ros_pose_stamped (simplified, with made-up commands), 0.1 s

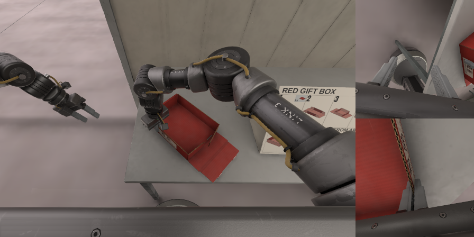R 490 92 840, 0 1 -100, -70 71 0, 2. L 512 385 901, 0 -43 -90, -1 -90 43, 66. Base. Head 0 55. Camera 123 0 1446, 57 0 -82, 0 -100 0
right_pose: {position: {x: 0.4900, y: 0.0921, z: 0.8403}, orientation: {x: -0.378, y: 0.926, z: 0.003, w: 0.001}}
right_gripper: {position: 0.0023}
left_pose: {position: {x: 0.5118, y: 0.3847, z: 0.9011}, orientation: {x: 0.976, y: -0.004, z: 0.001, w: 0.218}}
left_gripper: {position: 0.0662}
base: {forward: 0.0000, left: 0.0000, turn_left: 0.000}
head: {pan: -0.001, tilt: 0.959}

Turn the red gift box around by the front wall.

right_pose: {position: {x: 0.5052, y: 0.0853, z: 0.8401}, orientation: {x: -0.296, y: 0.955, z: 0.003, w: 0.001}}
right_gripper: {position: 0.0003}
left_pose: {position: {x: 0.5116, y: 0.3846, z: 0.9012}, orientation: {x: 0.976, y: -0.004, z: 0.001, w: 0.218}}
